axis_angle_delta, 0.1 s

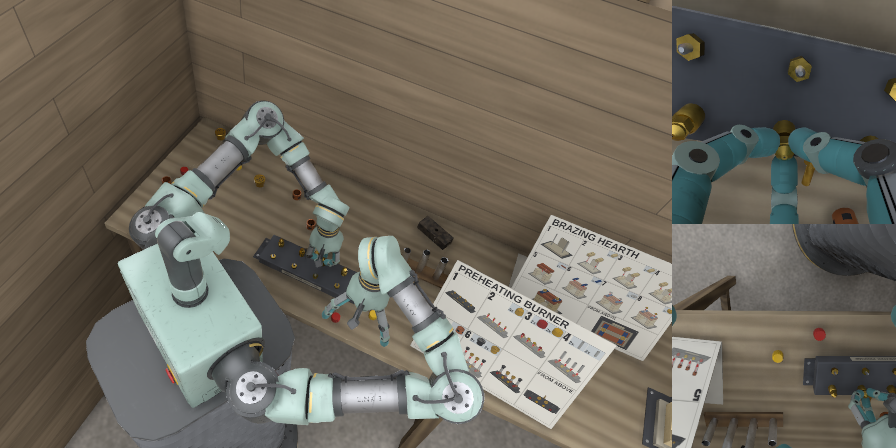R 343 -171 1159, 0 0 -100, 0 100 0, 142, tips 0 -82 147, 71 41 147, -71 41 147. L 452 104 918, 0 0 -100, -94 33 0, 8, tips 0 12 146, 10 -6 146, -11 -6 146. Base. Camera -100 -503 2232, 40 42 -81, 81 -58 10

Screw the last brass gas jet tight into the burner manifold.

right position: 0.0 0.0 0.0
left position: 0.0 0.0 0.0; rotation: 0.00 0.00 -1.00 30.2; gripper: 0.0; thumb: 0.0 -0.4 -0.2; index: -0.5 0.4 -0.3; middle: 0.5 0.2 -0.2
base: 0.0 0.0 0.0
